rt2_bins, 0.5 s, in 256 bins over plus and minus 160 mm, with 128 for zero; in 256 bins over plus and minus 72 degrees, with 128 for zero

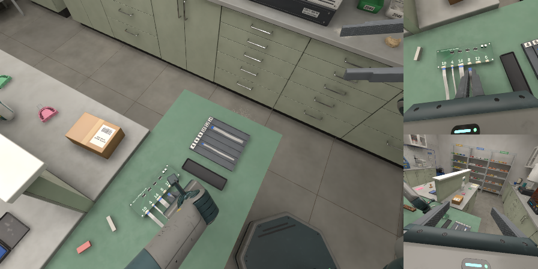R 501 76 491, 47 84 -29, 88 -48 2, 128. L 396 538 44, 37 27 -89, 59 -81 0, 8. Camera 216 502 816, 45 -15 -88, -27 -96 3

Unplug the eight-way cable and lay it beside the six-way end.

0 128 128 128 128 128 128 0 131 112 179 128 128 129 243
